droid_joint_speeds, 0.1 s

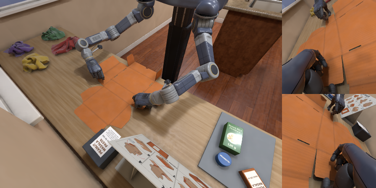R joints 37 64 -55 53 90 -82 -70, 601 -209 13, 4 13 -99, 27 95 14, 28, tips 15 17 107, 16 75 108, 6 44 74, -10 40 66, -22 39 60. L joints 32 65 -60 53 93 -77 -67, 610 155 13, 4 -13 -99, -24 96 -13, 28, tips 16 -16 108, 16 -75 108, 6 -44 74, -10 -40 66, -22 -39 59. Torso joints 532. Base. Camera 922 412 638, -47 -39 -79, -61 79 -2

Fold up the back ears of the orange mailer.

[-0.01, 0.14, -0.03, 0.12, 0.08, -0.03, 0.21, 0.76, 0.000, 0.000, 0.000, 0.000, 0.000, 0.000, 0.000, 0.000, 0.000, 0.000, 0.000, 0.000, 0.000, 0.000, 0.000, -0.04, 0.12, 0.04, 0.10, 0.01, -0.06, 0.20, 0.75, 0.000, -0.013, -0.003, 0.000, 0.000, 0.000, 0.000, 0.000, 0.000, 0.000, 0.000, 0.000, 0.000, 0.000, 0.000, -0.002, 0.000, 0.000, 0.00]
